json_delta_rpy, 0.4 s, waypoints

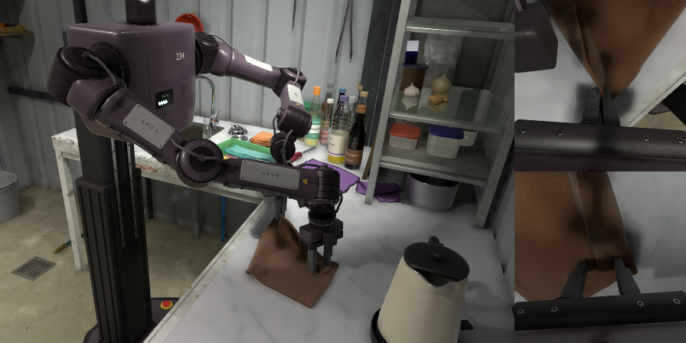R 556 55 21, 8 -1 -100, 53 85 4, 38. L 404 134 82, 6 -3 -100, -79 -62 -3, 3. Camera 753 -802 676, -38 83 -42, 90 44 5

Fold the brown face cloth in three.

{"right": {"position": {"x": 1.2, "y": 0.6, "z": -0.4}, "rotation": {"roll": 0.0, "pitch": -0.1, "yaw": 0.0}, "grip": 0.32}, "left": {"position": {"x": 0.3, "y": 0.3, "z": 0.1}, "rotation": {"roll": 0.0, "pitch": 0.0, "yaw": 0.2}, "grip": 0.00}}
